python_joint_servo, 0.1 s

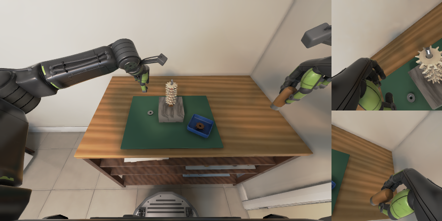R joints 132 82 -97 129 -98 100 -114, 370 -359 1110, 0 1 -100, 91 -41 0, 20, tips 14 28 124, 23 65 126, 6 61 124, -10 43 56, -22 42 51. L joints 93 32 -85 99 61 -79 68, 555 85 997, 0 -4 -100, -100 3 0, 20, tips 16 -22 106, 17 -70 108, 6 -44 75, -10 -40 67, -21 -39 60. Torso joints 384. Base. Head 0 49. Camera 100 -1 1350, 66 0 -75, 0 -100 0
right.servo_j([2.312, 1.434, -1.691, 2.249, -1.716, 1.742, -1.996])
right.gripper.move(0.020)
right.move_thumb(0.014, 0.028, 0.124)
right.move_index(0.023, 0.065, 0.126)
right.move_middle(0.006, 0.061, 0.124)
right.move_ring(-0.010, 0.043, 0.056)
right.move_little(-0.022, 0.042, 0.051)
left.servo_j([1.622, 0.567, -1.477, 1.734, 1.057, -1.380, 1.184])
left.gripper.move(0.020)
left.move_thumb(0.016, -0.022, 0.106)
left.move_index(0.017, -0.070, 0.108)
left.move_middle(0.006, -0.044, 0.075)
left.move_ring(-0.010, -0.040, 0.067)
left.move_little(-0.021, -0.039, 0.060)
torso.move(0.384)
base.move(0.000, 0.000, 0.000)
head.move(-0.002, 0.849)

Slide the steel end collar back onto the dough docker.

right.servo_j([2.318, 1.428, -1.686, 2.241, -1.708, 1.749, -1.999])
right.gripper.move(0.004)
right.move_thumb(0.018, 0.050, 0.117)
right.move_index(0.021, 0.047, 0.119)
right.move_middle(0.006, 0.056, 0.122)
right.move_little(-0.022, 0.042, 0.050)
left.servo_j([1.537, 0.607, -1.534, 1.766, 0.970, -1.274, 1.260])
left.gripper.move(0.017)
left.move_thumb(0.016, -0.025, 0.105)
left.move_index(0.017, -0.066, 0.106)
left.move_middle(0.006, -0.044, 0.073)
left.move_ring(-0.010, -0.040, 0.065)
left.move_little(-0.021, -0.039, 0.058)
torso.move(0.380)
head.move(0.000, 0.847)
